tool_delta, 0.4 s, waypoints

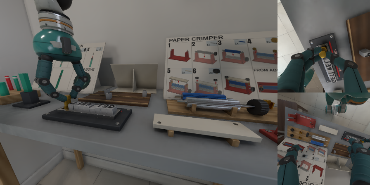R 156 -198 159, 0 100 0, -99 0 -13, 126, tips 0 -75 146, 12 74 147, -12 74 147. L -192 69 239, -3 100 -4, 56 5 83, 9, tips 0 13 144, 12 -13 146, -12 -13 146. Base. Camera 925, 0 26 97, 100 0 0

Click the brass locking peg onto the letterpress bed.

R500500500 L500500497500500500503t500502500i500498500m500498500 B500500500
